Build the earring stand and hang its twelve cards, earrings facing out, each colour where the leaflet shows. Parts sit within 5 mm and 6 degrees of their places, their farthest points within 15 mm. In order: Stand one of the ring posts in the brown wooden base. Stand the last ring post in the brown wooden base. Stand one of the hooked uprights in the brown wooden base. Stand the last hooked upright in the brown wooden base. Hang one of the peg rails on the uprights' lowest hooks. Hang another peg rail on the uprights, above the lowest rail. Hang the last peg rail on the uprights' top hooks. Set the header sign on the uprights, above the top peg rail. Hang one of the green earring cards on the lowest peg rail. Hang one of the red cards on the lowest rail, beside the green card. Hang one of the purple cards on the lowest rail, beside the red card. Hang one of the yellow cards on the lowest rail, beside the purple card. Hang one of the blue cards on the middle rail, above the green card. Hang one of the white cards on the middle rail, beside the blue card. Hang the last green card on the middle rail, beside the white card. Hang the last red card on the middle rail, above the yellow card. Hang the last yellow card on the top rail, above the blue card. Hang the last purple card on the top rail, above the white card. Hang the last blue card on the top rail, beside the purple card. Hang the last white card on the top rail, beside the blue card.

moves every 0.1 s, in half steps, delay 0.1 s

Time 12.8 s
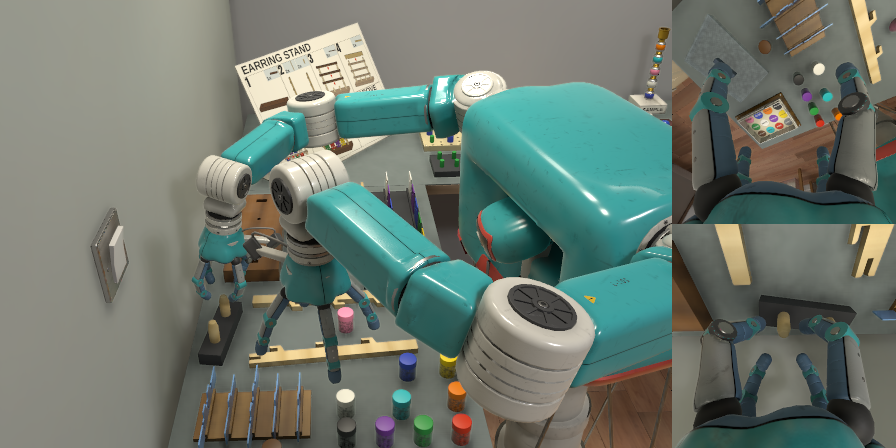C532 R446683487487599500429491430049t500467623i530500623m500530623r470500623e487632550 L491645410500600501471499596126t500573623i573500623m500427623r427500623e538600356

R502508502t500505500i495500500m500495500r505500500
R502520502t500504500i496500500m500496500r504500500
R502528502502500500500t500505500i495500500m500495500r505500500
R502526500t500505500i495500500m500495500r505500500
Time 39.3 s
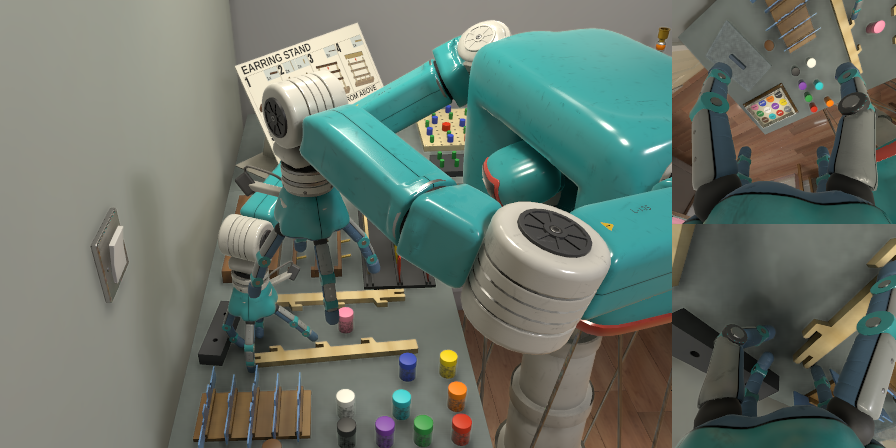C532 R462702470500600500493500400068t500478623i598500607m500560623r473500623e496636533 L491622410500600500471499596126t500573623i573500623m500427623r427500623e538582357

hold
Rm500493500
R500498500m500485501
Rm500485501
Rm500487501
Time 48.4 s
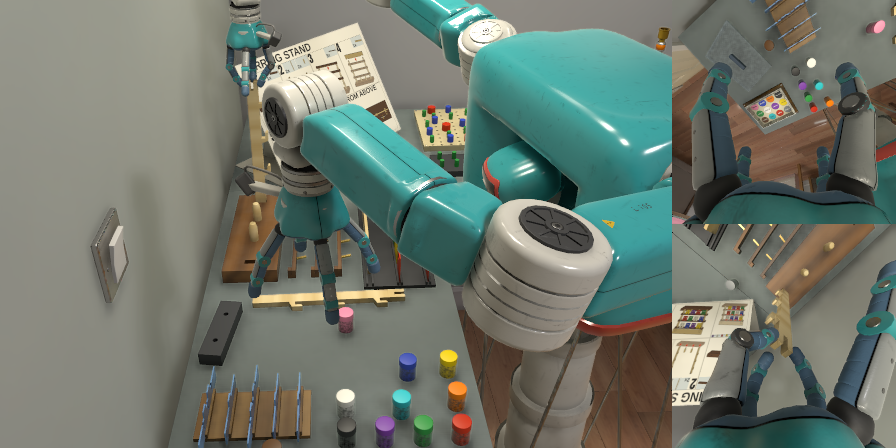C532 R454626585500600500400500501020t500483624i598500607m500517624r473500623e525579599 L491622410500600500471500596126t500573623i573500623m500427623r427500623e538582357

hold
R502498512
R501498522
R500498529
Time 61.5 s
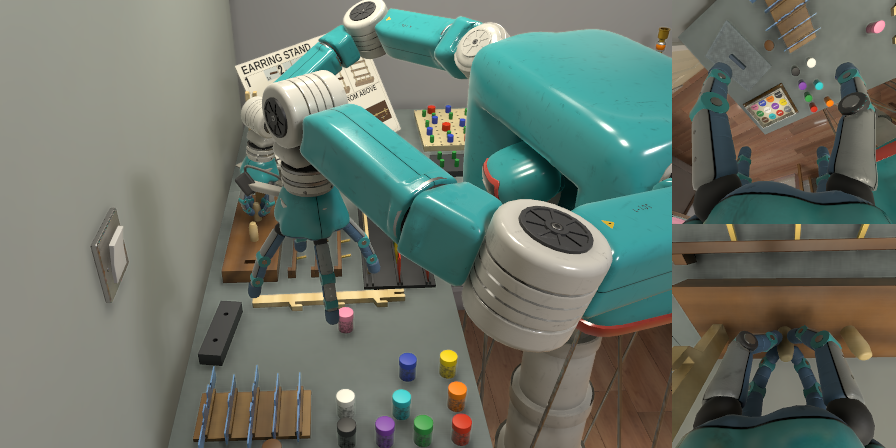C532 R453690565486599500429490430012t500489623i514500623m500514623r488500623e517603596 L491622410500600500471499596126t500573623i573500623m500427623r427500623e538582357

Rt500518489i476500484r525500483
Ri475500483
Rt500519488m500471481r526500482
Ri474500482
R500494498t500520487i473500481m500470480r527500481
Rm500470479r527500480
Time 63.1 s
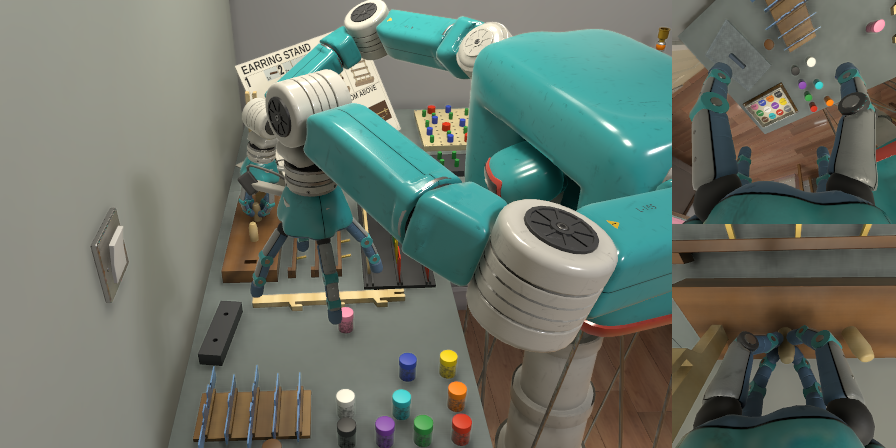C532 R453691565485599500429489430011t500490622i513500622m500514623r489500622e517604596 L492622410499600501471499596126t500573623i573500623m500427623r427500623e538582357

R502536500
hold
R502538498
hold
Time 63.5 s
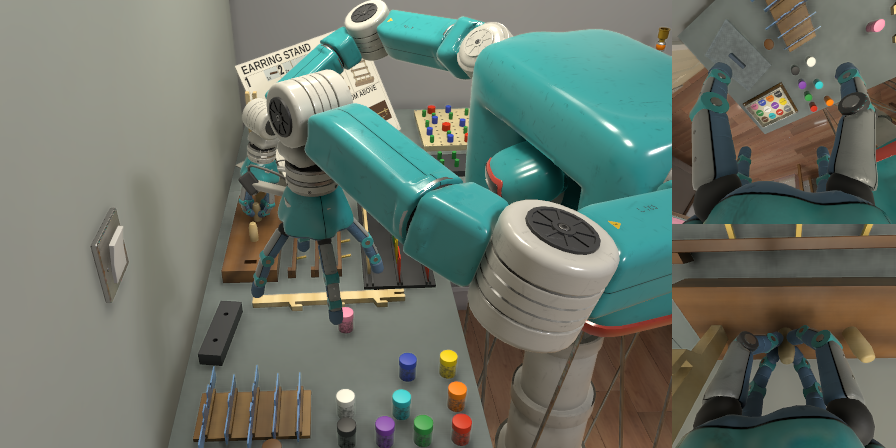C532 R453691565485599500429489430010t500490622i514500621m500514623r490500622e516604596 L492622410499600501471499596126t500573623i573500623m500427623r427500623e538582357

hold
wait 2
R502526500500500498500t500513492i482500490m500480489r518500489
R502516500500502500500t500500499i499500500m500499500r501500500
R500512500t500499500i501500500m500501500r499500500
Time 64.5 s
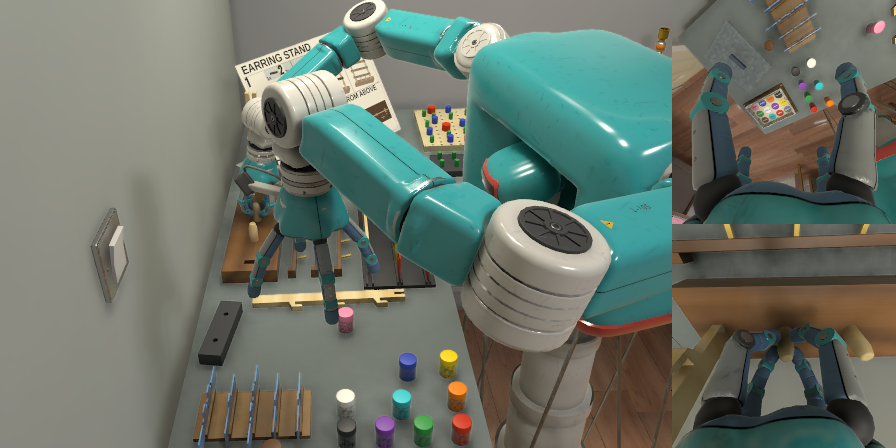C532 R453689565485599500429489431018t500485623i517500622m500517623r486500623e517603597 L491622410500600500471500596126t500573623i573500623m500427623r427500623e538582357

R502454502t500494500i506500501m500504500r493500500
R502474502i501500501
R502490502
hold
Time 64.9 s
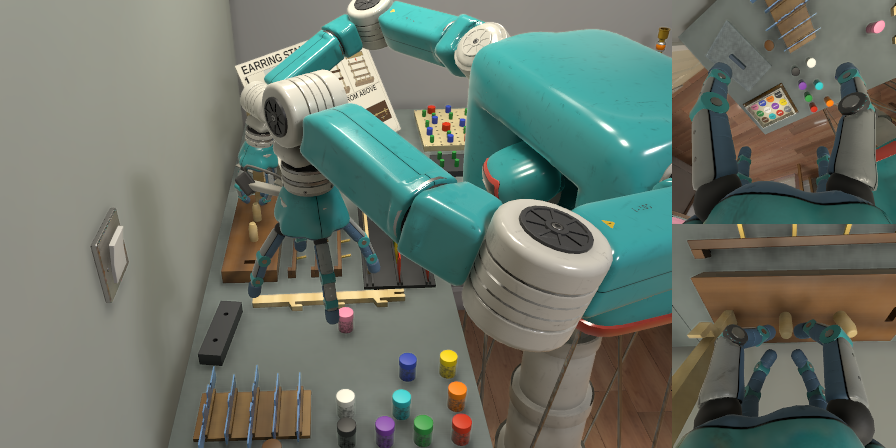C532 R453682565485599500429489431030t500478623i522500623m500522623r478500623e519599598 L491622410500600500471499596126t500573623i573500623m500427623r427500623e538582357

hold
hold
hold
R502500500
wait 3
R502494502e500498500 L502494500e498502500
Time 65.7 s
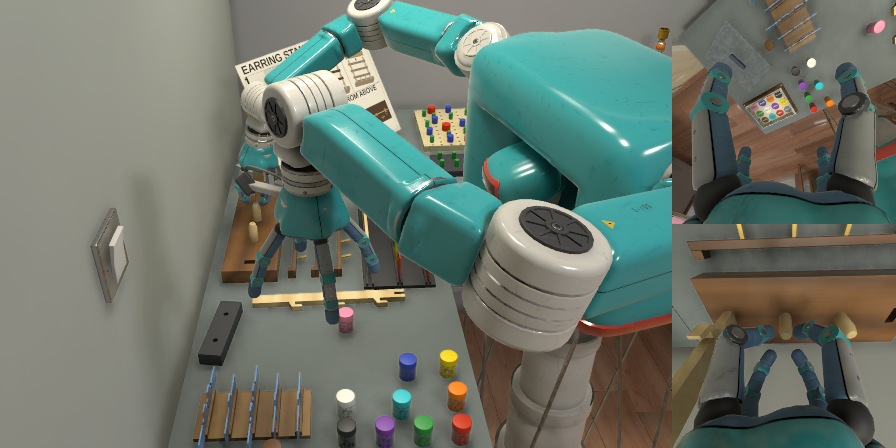C532 R453682565485599500429489431030t500478623i522500623m500522623r478500623e519599598 L491622410500600500471499596126t500573623i573500623m500427623r427500623e538582357

R500482502e505494503 L502482500e498492500
R500466500e507488505 L502466502e500476500
R502454500e507480505 L502452502e500462502
R502446500e509474504 L502446502e500458502
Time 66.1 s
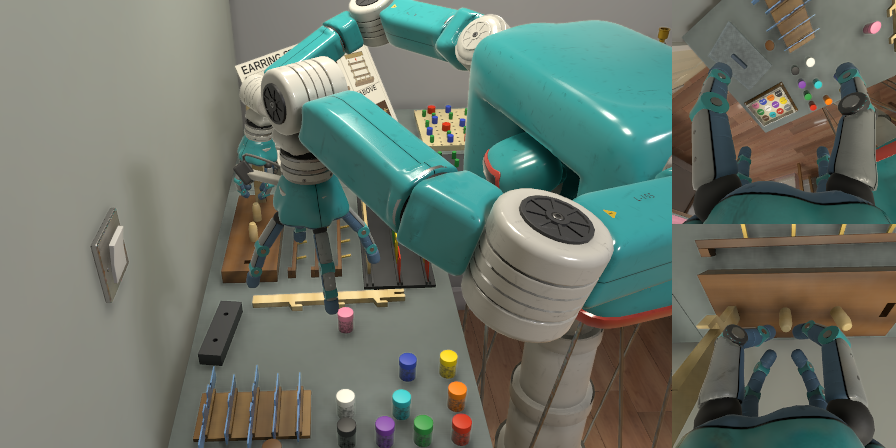C532 R453678565485599500429489431030t500478623i522500623m500522623r478500623e519597598 L491617410500600501471499596126t500573623i573500623m500427623r427500623e538579357

R502448500e507470505 L502448500e500458502
R502460500500498500500e504474501 L502460500e500464500
R502458500e504474501 L502458500e500462500
R500456502e504470501 L502456502e500460500
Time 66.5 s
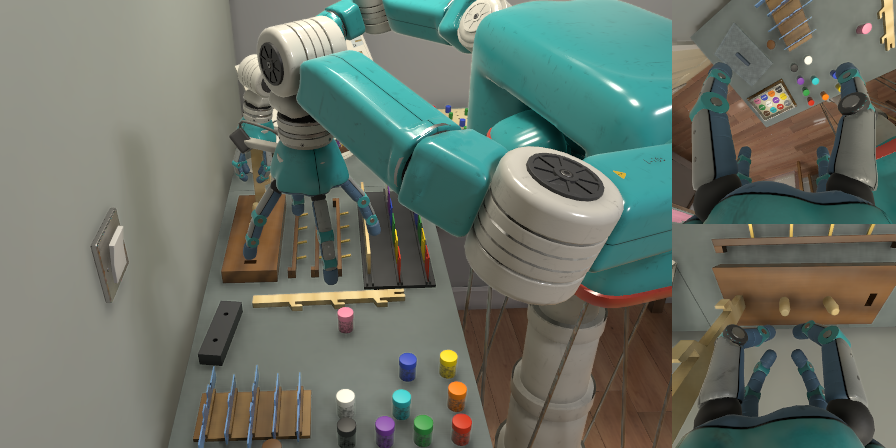C532 R453668565485599500429489430030t500478623i522500623m500522623r478500623e521591599 L491608410500600500471500596126t500573623i573500623m500427623r427500623e538571357

R500454502e504470501 L502454502e500458500
R502458500e504474501 L502458500e500460500
R502466500e504480499 L502466500e500466498
R502482500e504494499 L502482500e502478498
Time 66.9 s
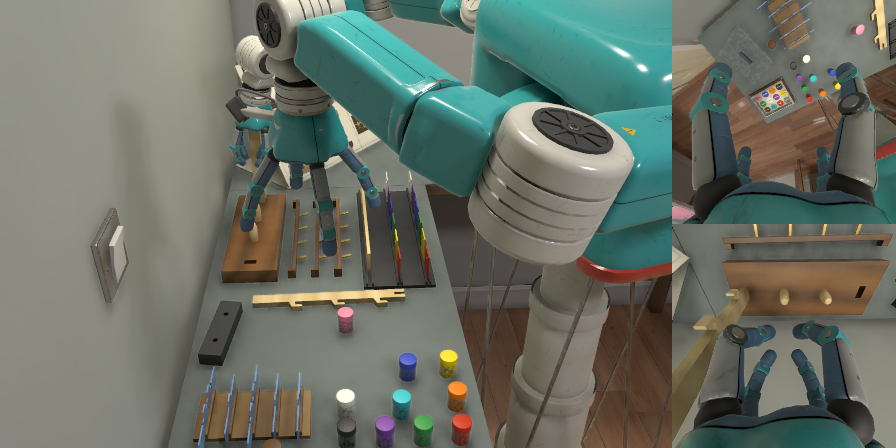C532 R453659565485599500429489430030t500478623i522500623m500522623r478500623e522585599 L491598410500600500471500596126t500573623i573500623m500427623r427500623e538562357

Re502504500 Le502494498
hold
hold
hold
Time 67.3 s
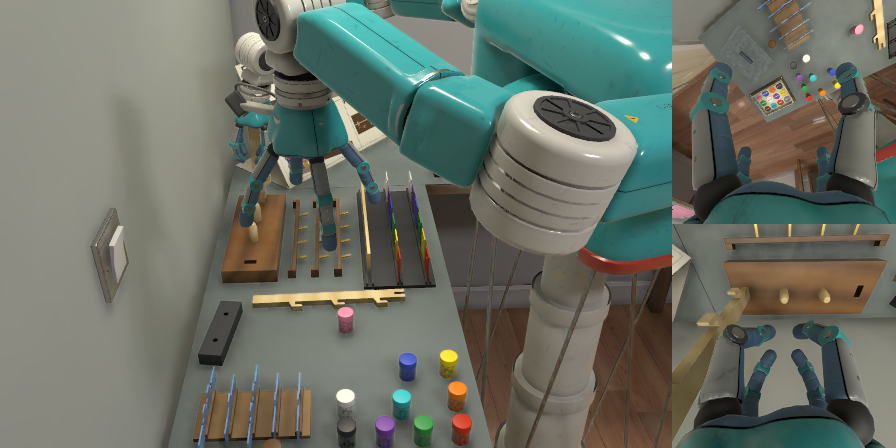C532 R453658565485599500429489430030t500478623i522500623m500522623r478500623e522585599 L491598410500600500471500596126t500573623i573500623m500427623r427500623e538559357

R510502492500508500500t500501500i498500500m500498500r501500500
R520508479500518498500t500509501i490500500m500494500r509500501
R530518467499526496500t500510501i489500500r510500501
R536522460499532496500t500505500i494500500m500494500r505500500
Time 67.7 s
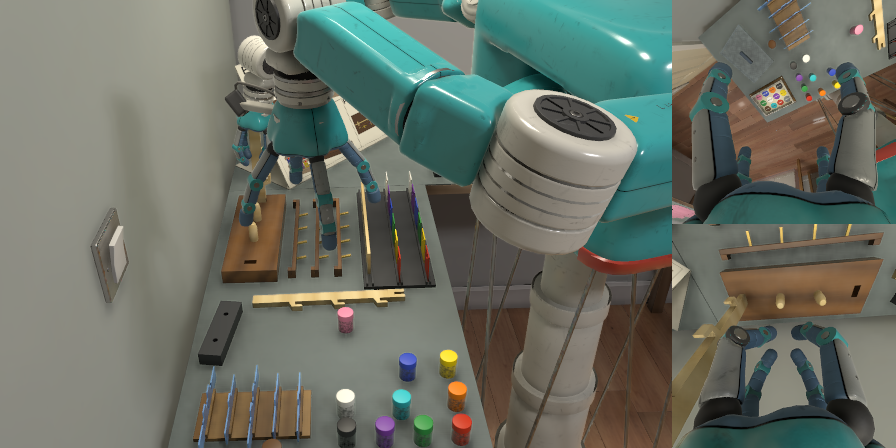C532 R456659562486599501423490437023t500482624i518500624m500519624r481500624e522585599 L491597410500600500471500596126t500573623i573500623m500427623r427500623e538559357

R541526454497536497500t500504499i495500499m500494499r506500499
R543526452497538497500t500504498i496500498m500496498r505500498
R543526452499538496500t500508497i490500495m500491495r511500495
R541526452499538496500t500501500i497500499m500497499r503500499
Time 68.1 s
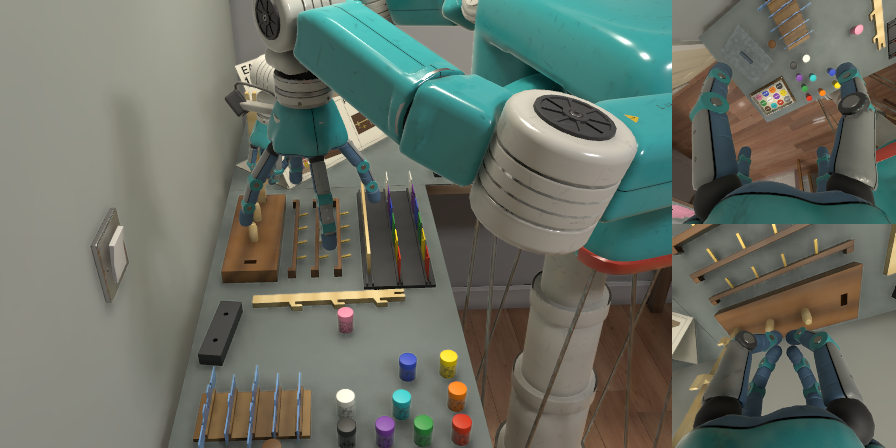C532 R464665552489599503409491459010t500489622i511500622m500513622r489500623e521590598 L491597410500600500471500596126t500573623i573500623m500427623r427500623e538559357

R541526452497538497500t500504498i492500496m500491496r508500496
R543526454497538497500t500498501i502500501m500503502r498500501
R543526454497538497500t500498501i503500502m500502502r497500502
R541526452497538497500
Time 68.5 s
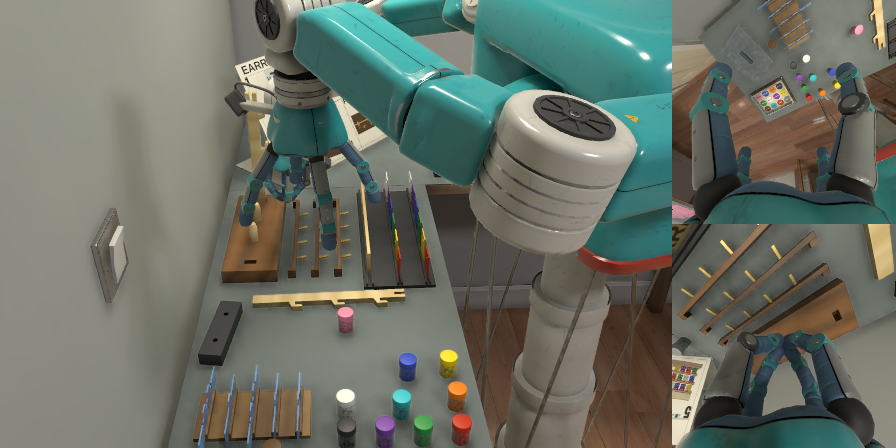C532 R473672542492600505401493486005t500491622i508500621m500510621r492500621e520597595 L491597410500600500471500596126t500573623i573500623m500427623r427500623e538559357

R541526452497538497500
R543526452495538497500
R543526454495538497500
R541526454498538498500
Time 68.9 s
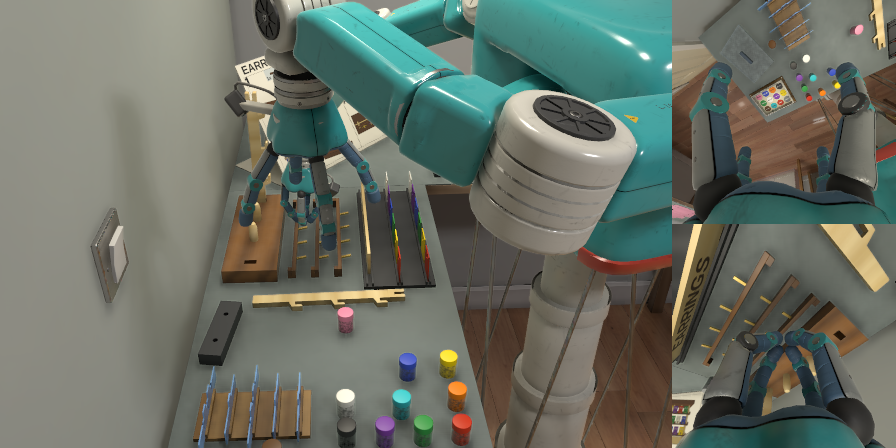C532 R482678532496600504401496515009t500489623i511500623m500512623r489500623e520606590 L491597410500600500471500596126t500573623i573500623m500427623r427500623e538559357

R541526452498538498500
R541524452496538499500
R541526452495538497500
R541526454496538499500
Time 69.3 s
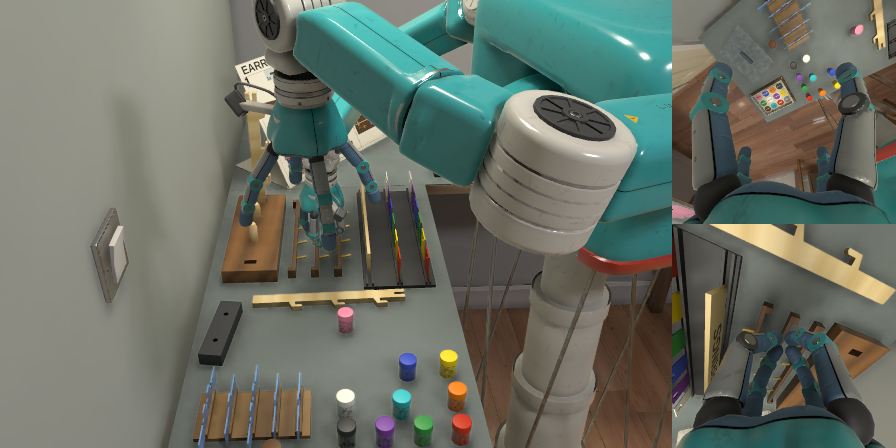C532 R492685521499600503411498545009t500489623i511500623m500512623r489500623e522618584 L491597410500600500471500596126t500573623i573500623m500427623r427500623e538559357

R541524454496536499500
R540522457496534499500
R530518467496528499500
R522512477498520500500e507518486
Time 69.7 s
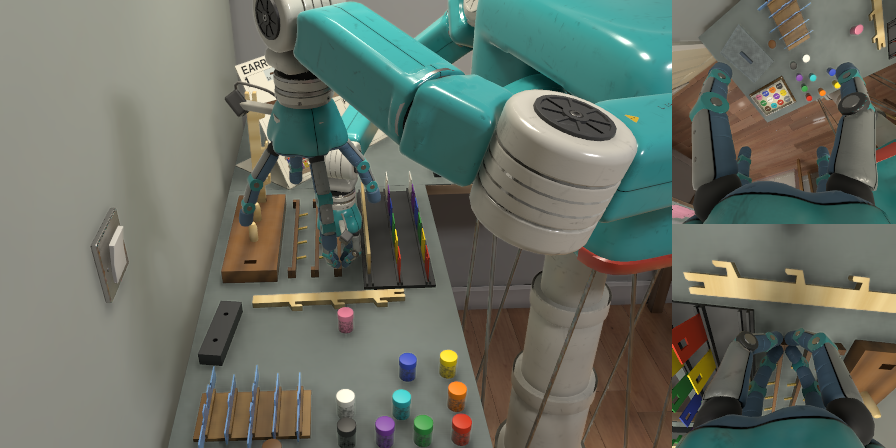C532 R499690512500600500423500564009t500489623i511500623m500512623r489500623e525626579 L491597410500600500471500596126t500573623i573500623m500427623r427500623e538559357

R512506487
hold
hold
R500496502
hold
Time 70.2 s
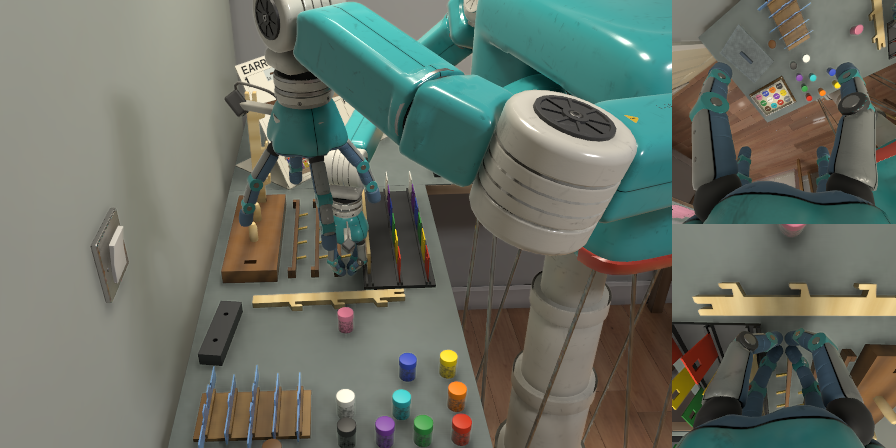C532 R501691510500600500427500569009t500489623i511500623m500512623r489500623e526628577 L491597410500600500471500596126t500573623i573500623m500427623r427500623e538559357

hold
R500518502500502500500
R501538504
R501544504
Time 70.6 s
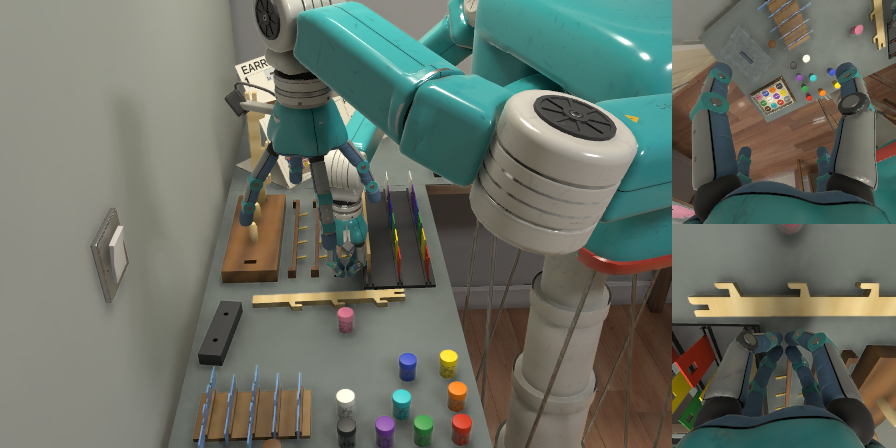C532 R501694510500600500428500569009t500489623i511500623m500512623r489500623e527629577 L491597410500600500471499596126t500573623i573500623m500427623r427500623e538559357

R500536500498500500500
R502522489
R502510479
R502502471500500500500
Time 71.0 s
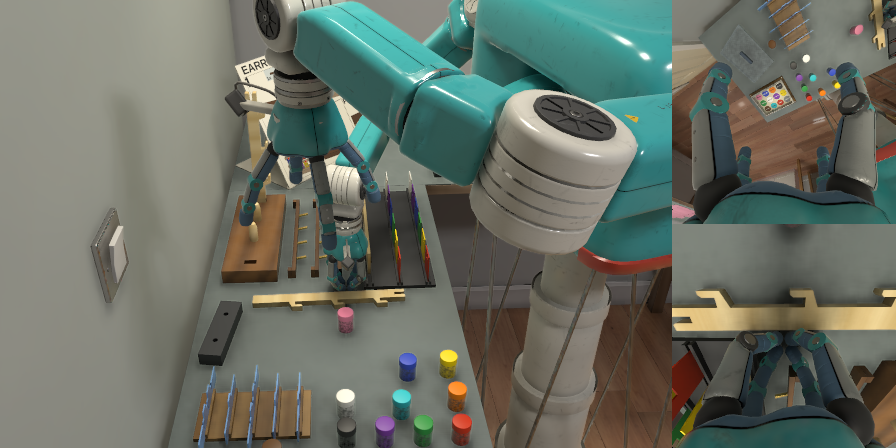C532 R501701509500600499428500569009t500489623i511500623m500512623r489500623e529631575 L491597410500600500471500596126t500573623i573500623m500427623r427500623e538559357

R502496471
R502482479i501500500
R504472489500502500500
R509468494500510500500
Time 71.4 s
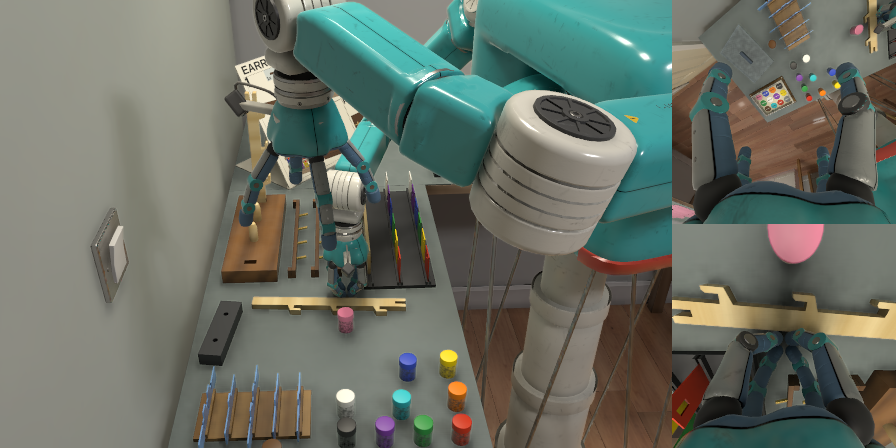C532 R501699504500600500428500570009t500489623i511500623m500512623r489500623e527633570 L491597410500600500471500596126t500573623i573500623m500427623r427500623e538559357

R517470494500518500500
R525478491500526500500
R528488488500530500500
R528492488500530500500
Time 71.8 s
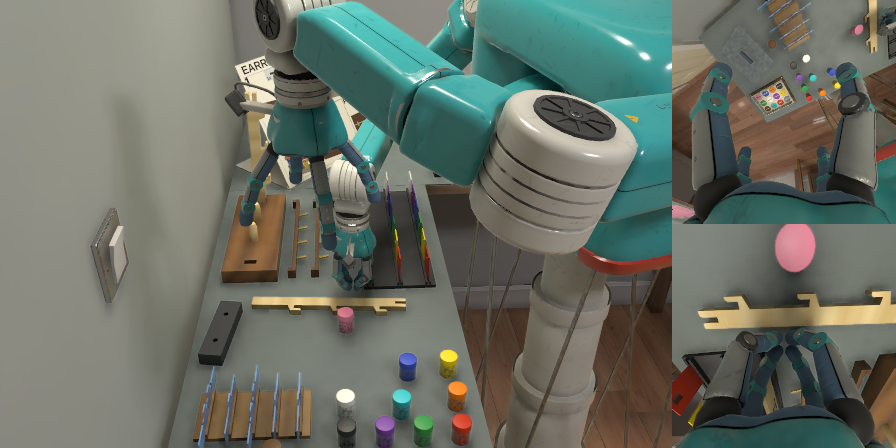C532 R505694502500600500439500580009t500489623i511500623m500512623r489500623e529634570 L491597410500600500471500596126t500573623i573500623m500427623r427500623e538559357

R528492488500530500500e517514492
R528492488500530500500
R528492488500532498500
R528492488500532498500
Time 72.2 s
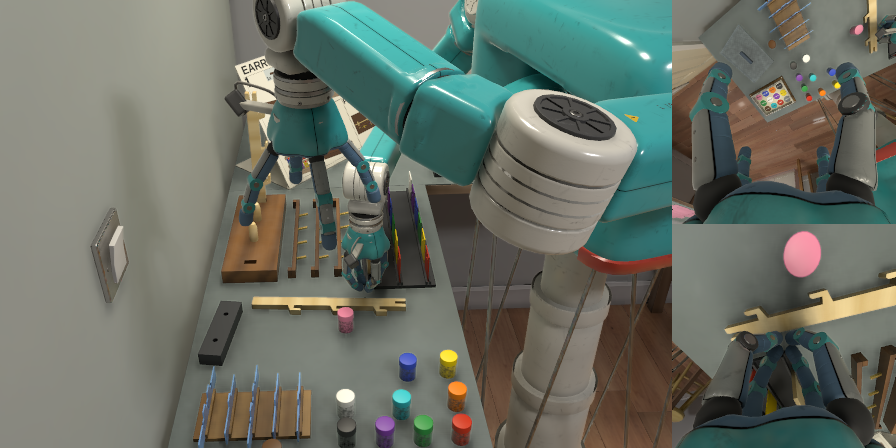C532 R510693500500600500459500591009t500489623i511500623m500512623r489500623e533638568 L491597410500600500471500596126t500573623i573500623m500427623r427500623e538559357

R528492486500530500500
R528492488500530500500
R528492488500530500500
R528492488498530500500
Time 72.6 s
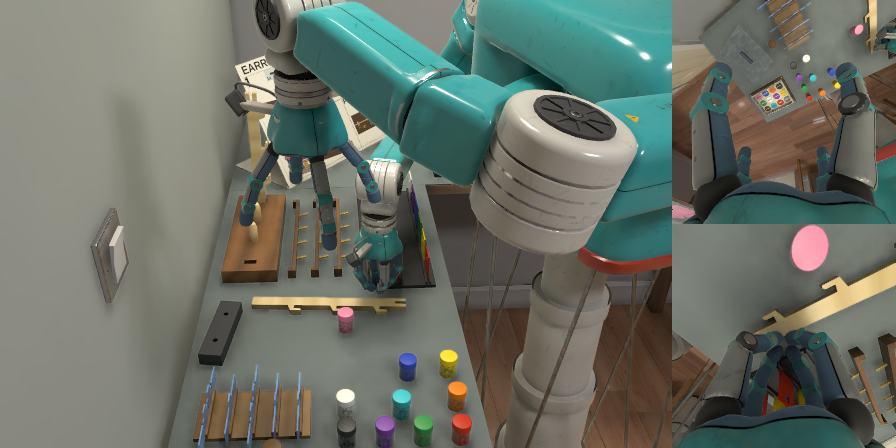C532 R516692497500600500481500598009t500489623i511500623m500512623r489500623e538642565 L491597410500600500471500596126t500573623i573500623m500427623r427500623e538559357

R528492488500530500500
R528492486500530500500
R526492486500530500500
R521494492500524500500e539518481
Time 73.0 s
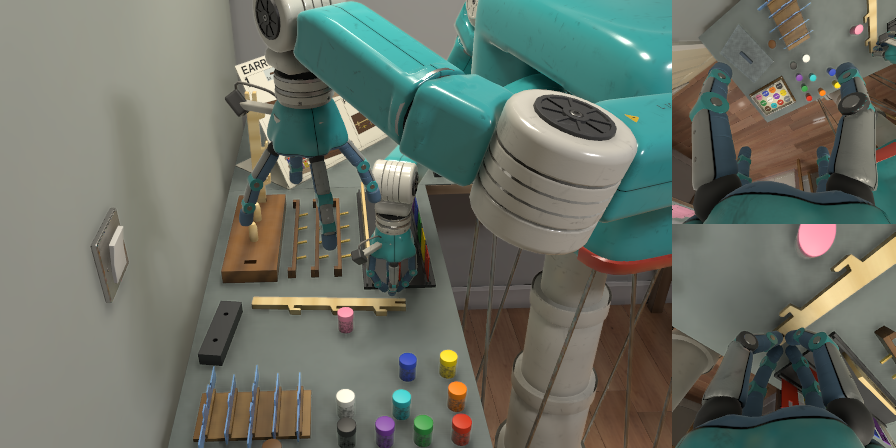C532 R522691494500600500504500600009t500489623i511500623m500512623r489500623e545646562 L491597410500600500471500596126t500573623i573500623m500427623r427500623e538559357

R517494492500518500500e537516482
R509496496500510500500e522508489
hold
hold
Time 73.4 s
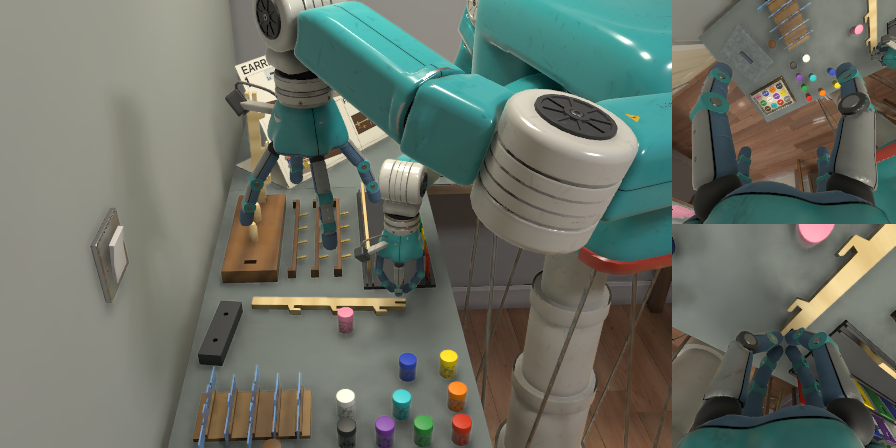C532 R525690493500600500515500599009t500489623i511500623m500512623r489500623e552649558 L491597410500600500471499596126t500573623i573500623m500427623r427500623e538559357

hold
Rt500491501i506500500m500506500r494500500
Rt500489500
Rt500489500i513500504m500506500r494500500
Rt500491499i515500504m500507499r494500499
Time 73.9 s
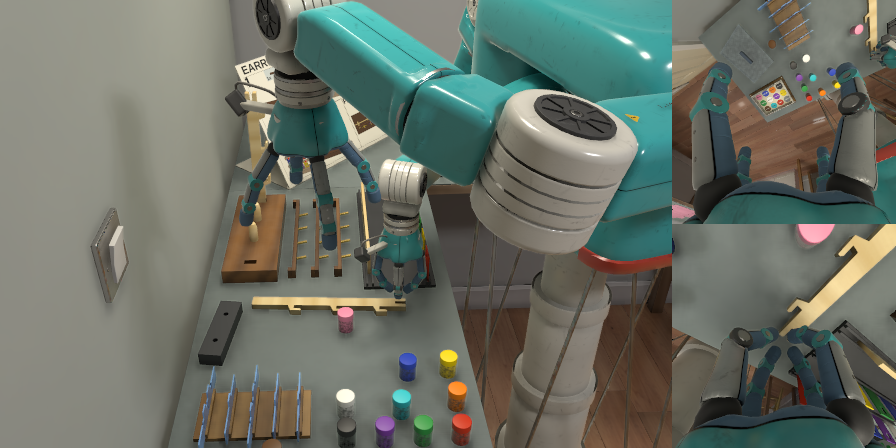C532 R525690493500600500515500599021t500481623i516500623m500516623r485500623e552649558 L491597410500600500471500596126t500573623i573500623m500427623r427500623e538559357

Rt500494500i515500504m500508500r493500500
Ri515500503m500508501r492500500
Ri515500502m500507501r492500501
Ri516500501
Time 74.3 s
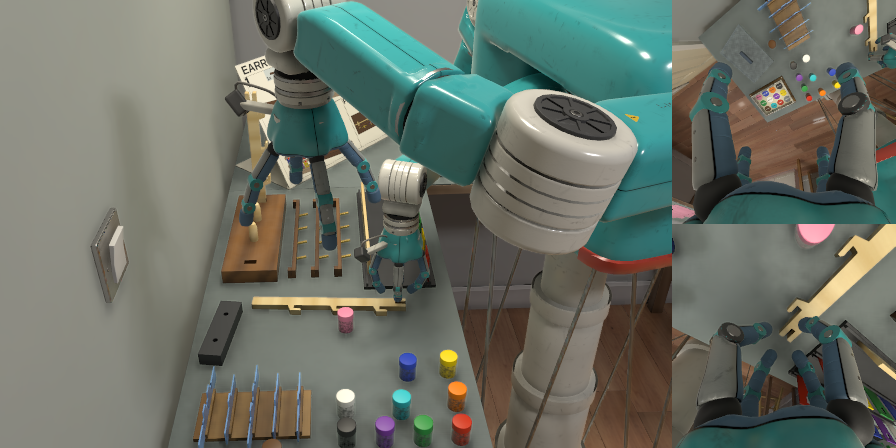C532 R525690493500600500515500599036t500474623i533500628m500523623r478500623e552649558 L491597410500600500471500596126t500573623i573500623m500427623r427500623e538559357

Ri516500500
Ri516500499m500501500
Ri516500498
Ri516500497
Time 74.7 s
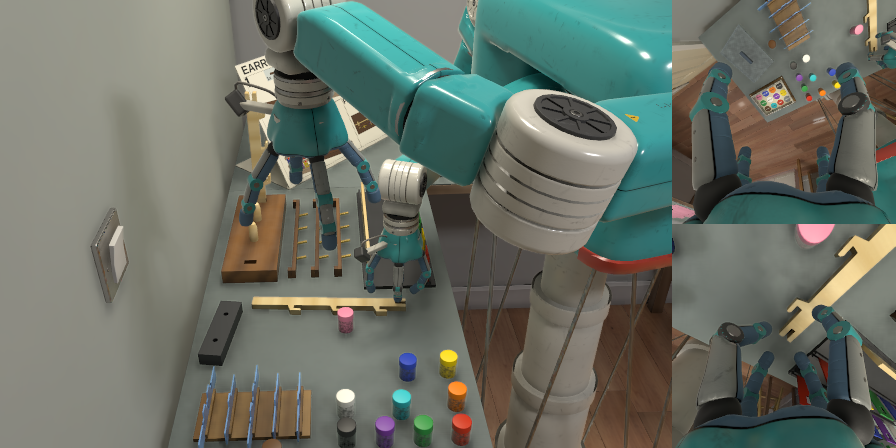C532 R525690493500600500515500599040t500473623i551500628m500527623r474500623e552649558 L491597410500600500471500596126t500573623i573500623m500427623r427500623e538559357

Ri506500497
Ri515500496
Ri515500495
Ri515500495
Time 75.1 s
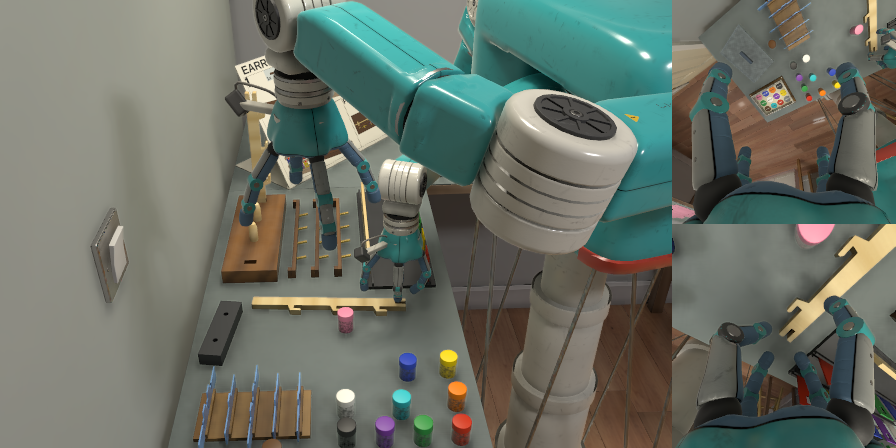C532 R525690493500600500515500599040t500473623i565500625m500527623r474500623e552649558 L491597410500600500471500596126t500573623i573500623m500427623r427500623e538559357

Ri515500493
Ri514500493
Ri514500492
Ri514500491
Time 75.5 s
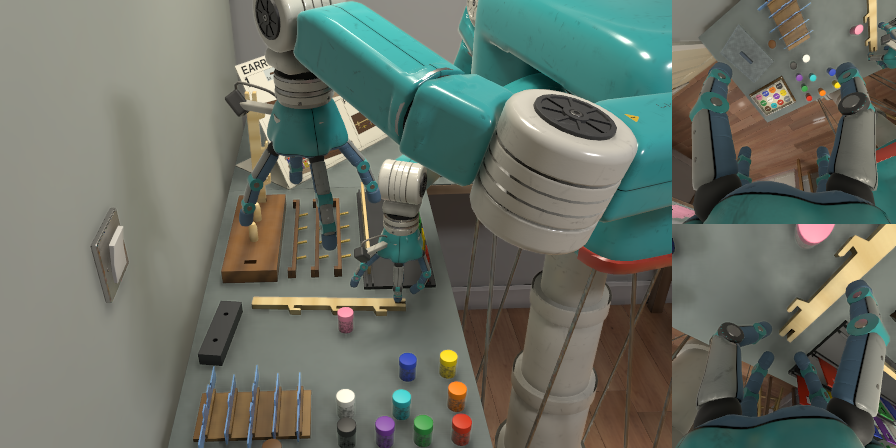C532 R525690493500600500515500599040t500473623i582500618m500527623r474500623e552649558 L491597410500600500471500596126t500573623i573500623m500427623r427500623e538559357

Ri513500490
Ri510500492
hold
hold
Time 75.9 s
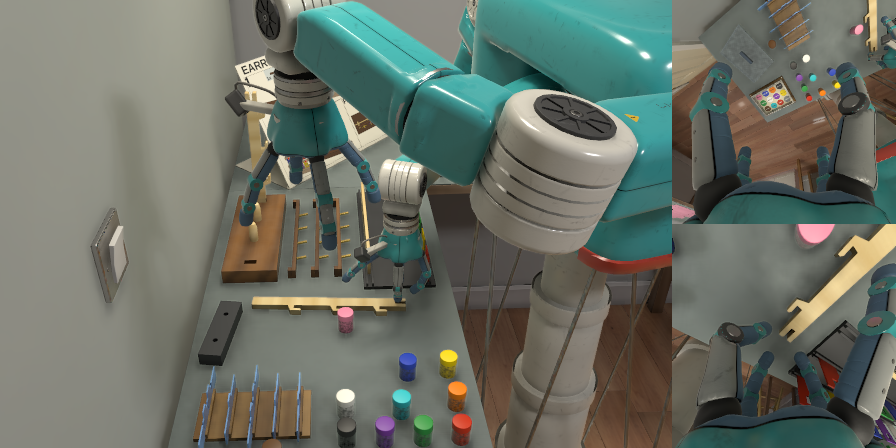C532 R525690493500600500515500599040t500473623i596500608m500527623r474500623e552649558 L491597410500600500471500596126t500573623i573500623m500427623r427500623e538559357

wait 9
R505498505500496500500t500501500i467500516m500499500r501500500
R508498509500492500500i463500516e513502505
R508498507i467500513
Rt500501500i479500504
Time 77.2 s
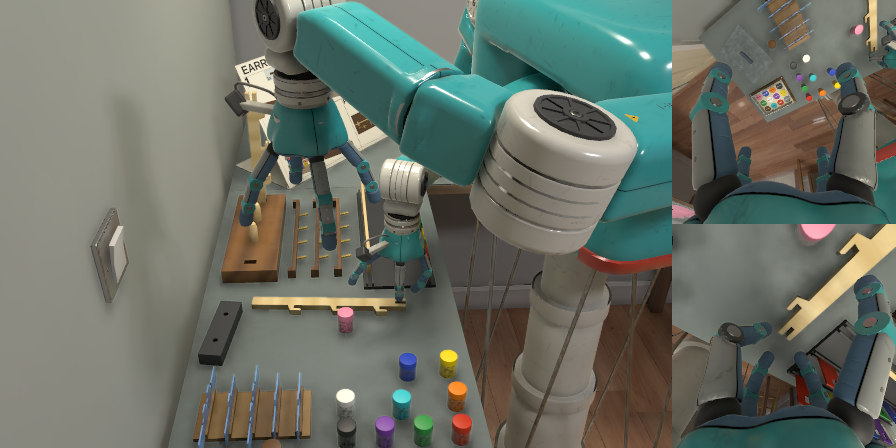C532 R525690494500600500512500599039t500474623i577500619m500526623r474500623e553649559 L491597410500600500471500596126t500573623i573500623m500427623r427500623e538559357

Ri484500501
Ri486500501
Ri487500500
Rt500504500i502500501m500509500r499500500
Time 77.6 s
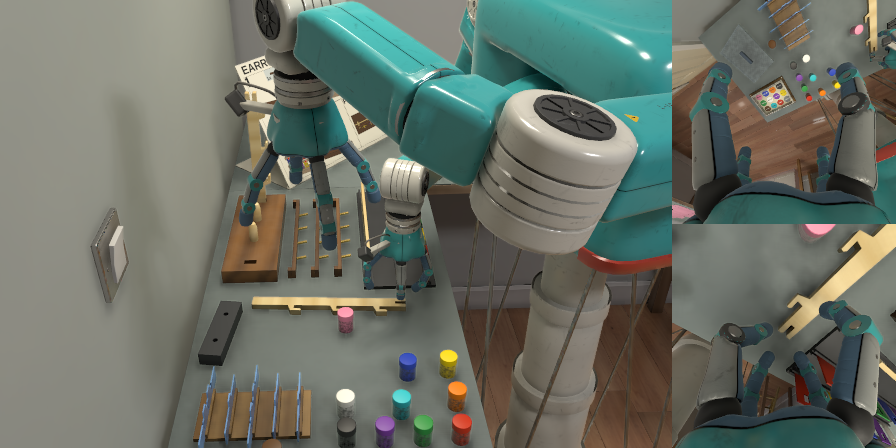C532 R526690494500600500511500599037t500475623i553500623m500526623r475500623e553649559 L491597410500600500471500596126t500573623i573500623m500427623r427500623e538559357

Ri515500498
Rt500503500i515500498
Ri515500497r499500500
Ri515500496
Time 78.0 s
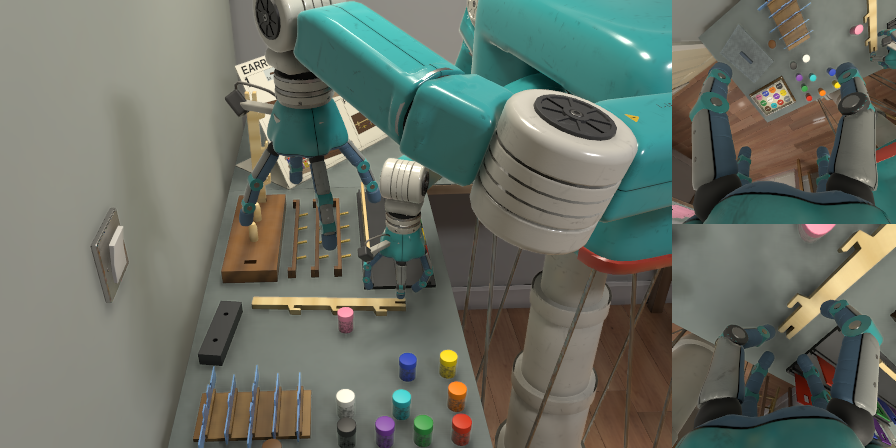C532 R526690494500600500511500599041t500478623i559500623m500533623r474500623e553649559 L491597410500600500471500596126t500573623i573500623m500427623r427500623e538559357

Ri515500495
Ri515500494
Ri512500495
Ri509500496
